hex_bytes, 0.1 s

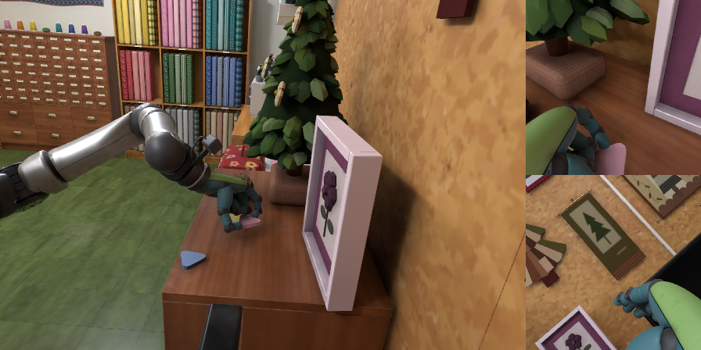R -401 209 330, 73 -2 68, 64 -31 -70, 96, tips 15 -12 123, 21 106 124, 4 106 125, -13 107 122, -28 104 102. L -5 371 630, 45 83 -32, -58 0 -82, 25, tips 17 -20 106, 16 -74 107, 6 -45 63, -10 -43 56, -22 -42 51. Camera 397, 2 38 93, 100 -6 0

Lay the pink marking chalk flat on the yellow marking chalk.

80080080080080080000080080080080080080080080080080080080080080080075C77C7C28417EF7BCE70800800800800800800800800800800800800800800800
